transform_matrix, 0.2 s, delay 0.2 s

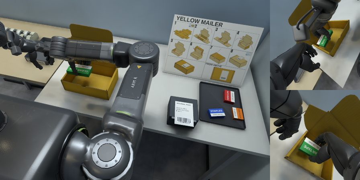R 474 96 111, 0 0 -100, 100 6 0, 50, tips 15 13 125, 21 78 126, 4 78 125, -13 78 122, -27 74 109. L 414 218 157, 0 0 -100, -86 52 0, 31, tips 14 -24 124, 21 -69 125, 4 -69 125, -12 -70 122, -28 -73 109. Base. Camera -76 -289 712, 62 13 -77, 23 -97 3
right matrix: -0.061 0.998 0.000 0.474 0.998 0.061 -0.002 0.096 -0.002 0.000 -1.000 0.111; gripper: 0.050; thumb: 0.015 0.013 0.125; index: 0.021 0.078 0.126; middle: 0.004 0.078 0.125; ring: -0.013 0.078 0.122; little: -0.027 0.074 0.109
left matrix: -0.516 -0.857 -0.003 0.414 -0.857 0.516 -0.001 0.218 0.003 0.002 -1.000 0.157; gripper: 0.031; thumb: 0.014 -0.024 0.124; index: 0.021 -0.069 0.125; middle: 0.004 -0.069 0.125; ring: -0.012 -0.070 0.122; little: -0.028 -0.073 0.109
base: 0.000 0.000 0.000

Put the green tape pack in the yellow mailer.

right matrix: -0.052 0.999 0.006 0.480 0.999 0.052 0.000 0.096 0.000 0.006 -1.000 0.050; gripper: 0.035; thumb: 0.015 0.024 0.124; index: 0.021 0.071 0.125; middle: 0.004 0.077 0.125; ring: -0.013 0.076 0.122
left matrix: -0.515 -0.857 -0.003 0.415 -0.857 0.515 0.000 0.218 0.001 0.003 -1.000 0.157; thumb: 0.015 -0.024 0.124
